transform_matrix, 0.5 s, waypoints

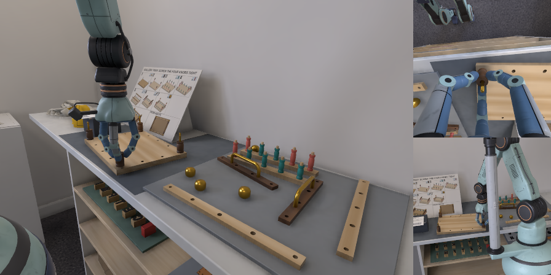R 286 198 56, 0 0 -100, 58 81 0, 16, tips 0 -16 146, 14 8 146, -14 8 146. Base. Camera 33 -362 284, 69 66 -30, 70 -71 3
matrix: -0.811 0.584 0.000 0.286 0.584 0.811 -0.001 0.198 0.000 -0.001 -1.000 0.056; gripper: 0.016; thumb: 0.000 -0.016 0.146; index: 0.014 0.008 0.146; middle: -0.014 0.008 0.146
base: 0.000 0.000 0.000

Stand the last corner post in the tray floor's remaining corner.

matrix: -0.812 0.584 0.002 0.286 0.584 0.812 0.000 0.198 -0.001 0.001 -1.000 0.051; gripper: 0.023; thumb: 0.000 -0.019 0.146; index: 0.018 0.010 0.146; middle: -0.017 0.010 0.146
